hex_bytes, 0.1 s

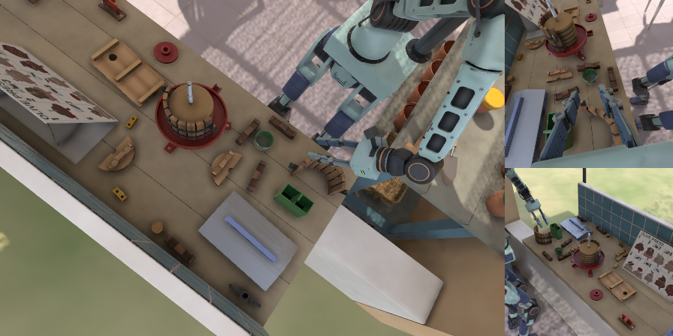R 331 810 282, -59 72 36, 52 1 85, 42. Base. Camera 1019, 15 96 25, 99 -16 0

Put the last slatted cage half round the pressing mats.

70288872D83A7C67BDB1E800800800
